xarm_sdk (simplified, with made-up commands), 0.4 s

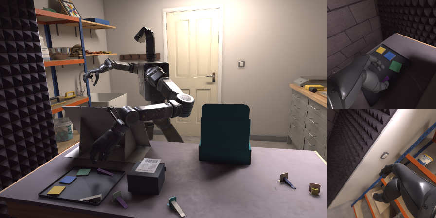R 425 -298 1204, 41 11 -91, 87 24 42, 57, tips 15 10 124, 24 83 126, 7 83 125, -10 40 67, -21 39 59. L 361 620 987, 22 -37 -90, -80 -60 6, 40, tips 15 -19 125, 24 -74 126, 7 -74 125, -10 -40 66, -22 -39 60. Base. Camera 309 1561 1414, -24 -94 -24, -97 25 -4
right.set_servo_cartesian([425.4, -297.9, 1203.8, 155.1, 0.2, 105.3])
right.set_gripper_position(507)
right.move_thumb(15.0, 10.4, 124.4)
right.move_index(23.8, 82.7, 125.7)
right.move_middle(6.8, 82.6, 125.4)
right.move_ring(-9.8, 39.8, 66.5)
right.move_little(-21.5, 39.3, 59.5)
left.set_servo_cartesian([361.2, 619.9, 986.8, 176.5, -25.1, -51.4])
left.set_gripper_position(351)
left.move_thumb(15.1, -19.5, 124.5)
left.move_index(23.8, -73.8, 125.7)
left.move_middle(6.6, -74.5, 125.1)
left.move_ring(-9.9, -40.1, 66.5)
left.move_little(-21.5, -39.0, 60.0)
base.move(0.0, 0.0, 0.0)

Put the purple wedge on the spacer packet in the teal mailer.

right.set_servo_cartesian([424.8, -298.1, 1204.1, 155.0, 0.2, 105.3])
right.set_gripper_position(510)
right.move_thumb(15.0, 10.2, 124.4)
right.move_index(23.8, 82.9, 125.7)
right.move_middle(6.8, 82.7, 125.4)
right.move_little(-21.0, 39.3, 58.7)
left.set_servo_cartesian([360.7, 619.3, 980.2, 176.6, -25.2, -51.4])
left.set_gripper_position(354)
left.move_thumb(14.9, -18.8, 124.7)
left.move_index(23.8, -73.9, 125.8)
left.move_middle(6.6, -73.8, 125.3)
left.move_ring(-9.9, -40.4, 66.9)
left.move_little(-20.9, -39.1, 59.4)
base.move(-0.1, 0.1, 0.0)
